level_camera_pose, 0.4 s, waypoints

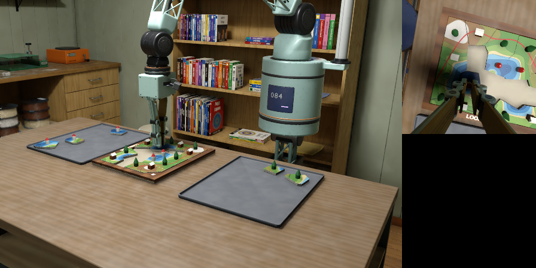R -144 450 1380, 1 100 0, -46 0 -89, 12. Camera 1298, 1 29 96, 100 -2 0
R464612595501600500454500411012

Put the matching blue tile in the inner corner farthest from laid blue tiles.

R464613595500600500454500411000
